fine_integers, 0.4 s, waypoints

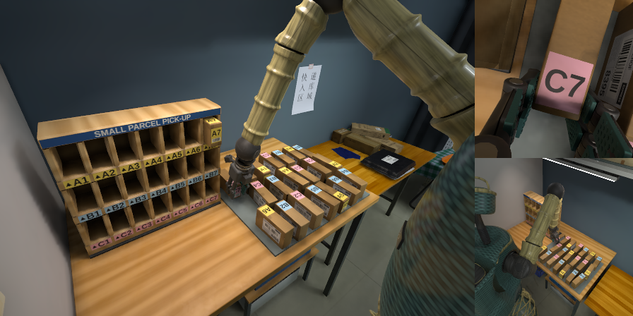R 710 -162 55, 24 -9 -97, -34 -94 1, 43. Base. Camera 272 433 649, 51 -69 -51, -79 -61 4
71040,-16243,5513,30225,-5261,3894,4263,0,0,0

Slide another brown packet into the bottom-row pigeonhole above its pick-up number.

69855,-15530,15070,30085,-5784,3909,4077,8,0,3
